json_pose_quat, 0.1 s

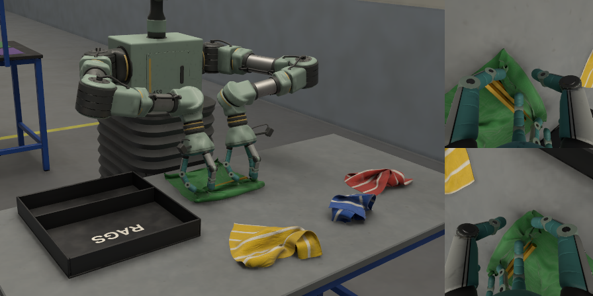R 468 -95 49, 38 0 -92, -92 0 -38, 49, tips 0 -33 147, 28 16 146, -28 16 146. L 467 60 47, 37 0 -93, 93 1 37, 50, tips 0 33 147, 28 -17 146, -29 -17 147. Base. Camera 1580 -873 655, -75 56 -34, 59 81 4
{"right": {"position": [0.468, -0.095, 0.049], "rotation": [0.136, -0.695, 0.692, -0.138], "gripper": 0.049, "thumb": [0.000, -0.033, 0.147], "index": [0.028, 0.016, 0.146], "middle": [-0.028, 0.016, 0.146]}, "left": {"position": [0.467, 0.060, 0.047], "rotation": [0.132, 0.692, 0.697, 0.134], "gripper": 0.050, "thumb": [0.000, 0.033, 0.147], "index": [0.028, -0.017, 0.146], "middle": [-0.029, -0.017, 0.147]}, "base": [0.000, 0.000, 0.000]}

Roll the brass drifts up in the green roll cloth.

{"right": {"position": [0.470, -0.096, 0.042], "rotation": [0.136, -0.695, 0.693, -0.139], "thumb": [0.000, -0.032, 0.147], "middle": [-0.027, 0.016, 0.146]}, "left": {"position": [0.468, 0.060, 0.040], "rotation": [0.133, 0.691, 0.697, 0.134], "index": [0.029, -0.016, 0.146]}}
